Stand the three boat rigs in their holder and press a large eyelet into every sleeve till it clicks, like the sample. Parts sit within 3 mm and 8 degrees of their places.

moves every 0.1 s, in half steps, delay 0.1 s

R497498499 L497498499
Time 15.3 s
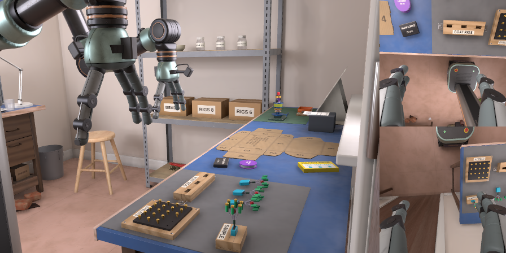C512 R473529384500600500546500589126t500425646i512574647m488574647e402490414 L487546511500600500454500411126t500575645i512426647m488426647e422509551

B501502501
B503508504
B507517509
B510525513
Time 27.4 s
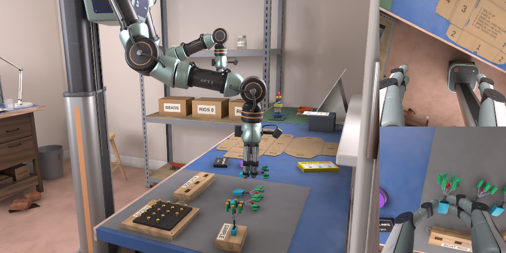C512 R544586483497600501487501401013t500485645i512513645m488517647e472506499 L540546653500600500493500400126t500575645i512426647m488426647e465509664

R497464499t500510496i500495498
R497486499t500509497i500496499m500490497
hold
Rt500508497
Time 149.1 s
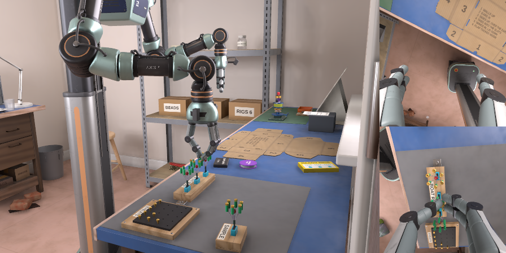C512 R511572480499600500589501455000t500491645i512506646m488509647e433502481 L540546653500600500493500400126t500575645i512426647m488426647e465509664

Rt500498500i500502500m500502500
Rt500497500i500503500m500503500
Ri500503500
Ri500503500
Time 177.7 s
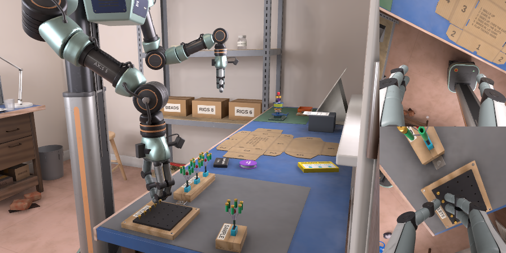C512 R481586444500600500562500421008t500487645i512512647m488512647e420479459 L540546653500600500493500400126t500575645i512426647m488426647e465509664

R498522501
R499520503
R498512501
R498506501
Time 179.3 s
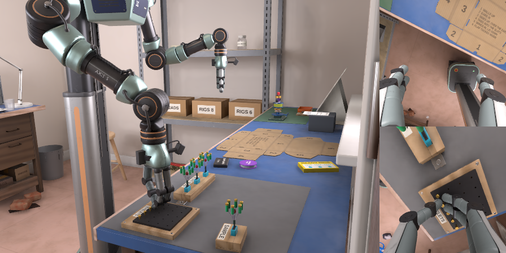C512 R481589444500600500562500421000t500491645i512507646m488509646e421483462 L540546653500600500493500400126t500575645i512426647m488426647e465510664

R498478501
R499472503
R499480503
hold
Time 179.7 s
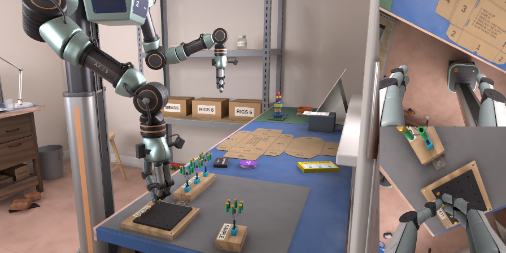C512 R482585444500600500562500421000t500491645i512507646m488509646e420478459 L540546653500600500493500400126t500575645i512426647m488426647e465509664

hold
R506470508500510500500
R515442519500522500500
R522436529500530500500
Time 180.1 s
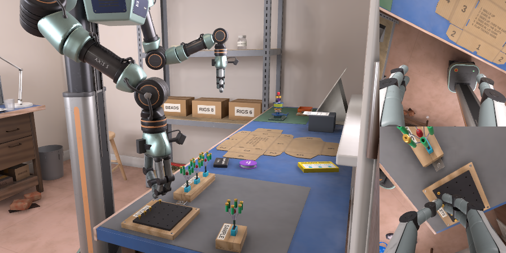C512 R483581445500600500558500418000t500491645i512507646m488509646e420476458 L540546653500600500493500400126t500575645i512426647m488426647e465510664

R524448532501534502500
R527454533501536502500
R530460533500536500500
R532472534500534500500
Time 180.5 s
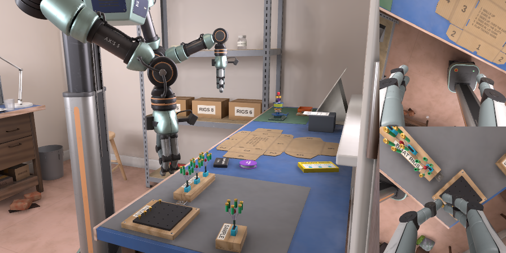C512 R488571451499600500536501407000t500491645i512507646m488509646e423467451 L540546653500600500493500400126t500575645i512426647m488426647e465510664

R535484534500534500500
R537494533502534499500
R536498531499532498500
R530506526499520498500
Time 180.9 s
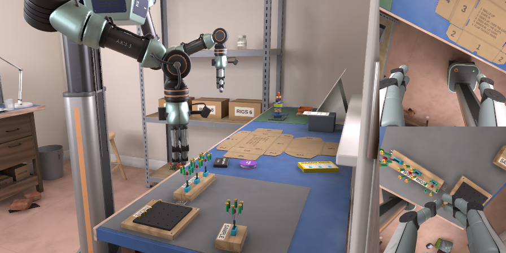C512 R497568459500600500509500400000t500491645i512507646m488509646e425477456 L540546653500600500493500400126t500575645i512426647m488426647e465509664

R520512518500508500500
R509514510
R501510504
R498506501
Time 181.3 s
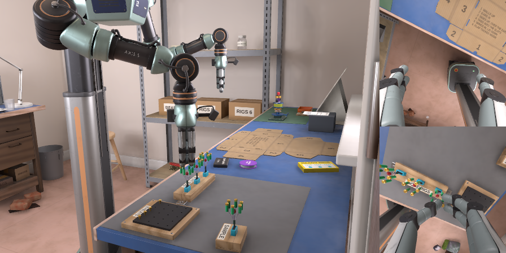C512 R500571461500600501505501400000t500491645i512507646m488509646e426484462 L540546653500600500493500400126t500575645i512426647m488426647e465509664

R497504499
R498504501
R498504501
hold
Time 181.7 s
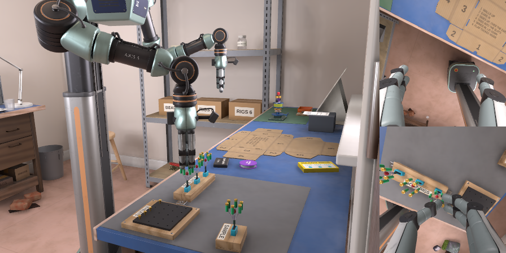C512 R500572461500600500505500400000t500491645i512507646m488509646e426485462 L540546653500600500493500400126t500575645i512426647m488426647e465509664

hold
hold
hold
hold
Rt500501500m500499500
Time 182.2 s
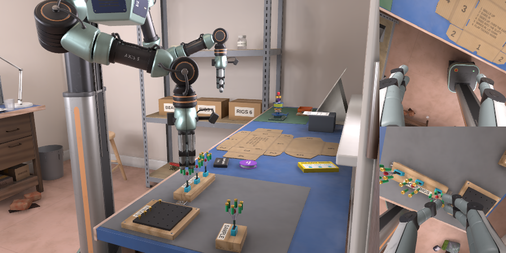C512 R500572461500600500505500400000t500491645i512507646m488509646e426486463 L540546653500600500493500400126t500575645i512426647m488426647e465509664

R498500501t500499500m500499500
Rt500498500i500502500m500502500
Rt500497500i500503500m500503500
hold
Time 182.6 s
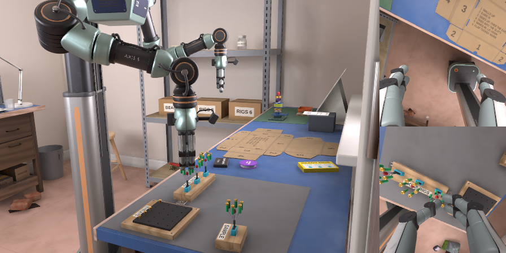C512 R500573461500600500505500400002t500489645i512507646m488509647e426486463 L540546653500600500493500400126t500575645i512426647m488426647e465509664

Ri500502500
R498494501i500502501
R498488501t500499500i500502501
R486482490500494500500i500502501
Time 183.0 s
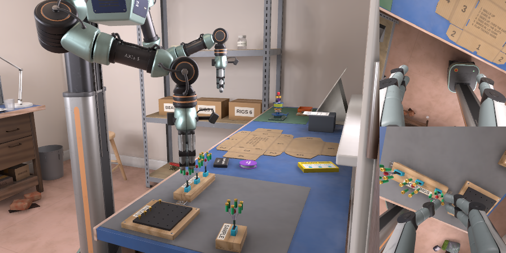C512 R500572461500600500505500400006t500488645i512510646m488512647e426486463 L540546653500600500493500400126t500575645i512426647m488426647e465509664

R466478475500480500500
R453482459500470500500
R447496454500466500500
R449514453500464500500
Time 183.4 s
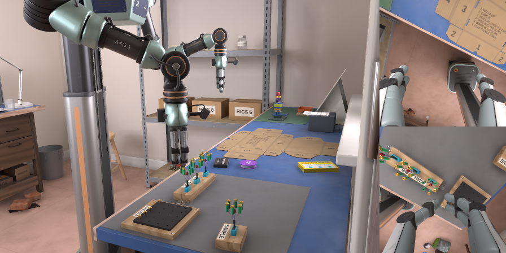C512 R492569453500600500524500403008t500487645i512511647m488512647e424469452 L540546653500600500493500400126t500575645i512426647m488426647e465509664

R458530456500464500500
R461540456500464500500
R463544460500464500500
R466548460500466500500
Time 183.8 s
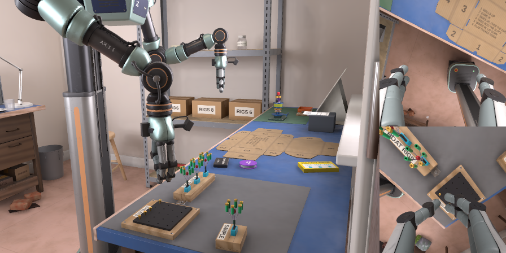C512 R483577444499600500548501412008t500487645i512511647m488512647e422469453 L540546653500600500493500400126t500575645i512426647m488426647e465509664

R471552464499470498500
R479544476499478498500
R490520492
hold
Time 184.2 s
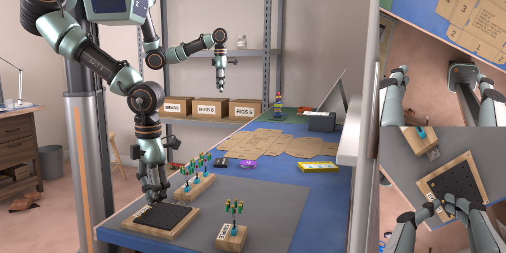C512 R479586439500600500561500421008t500487645i512511647m488512647e421477458 L540546653500600500493500400126t500575645i512426647m488426647e465509664

hold
hold
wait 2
R498498501
hold
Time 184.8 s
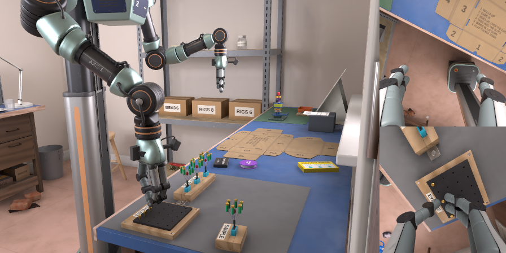C512 R479586439500600500561500421008t500487645i512511647m488512647e420477458 L540546653500600500493500400126t500575645i512426647m488426647e465509664

hold
R498510501
R498522501
R498522501
R498512501
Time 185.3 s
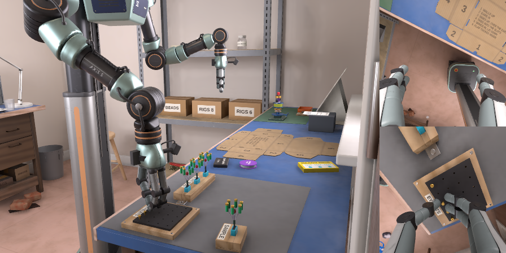C512 R479589439500600500561500421008t500487645i512511647m488512647e421480460 L540546653500600500493500400126t500575645i512426647m488426647e465510664

hold
Ri500501500
R498500501
Rt500504500i500495500m500495500
hold
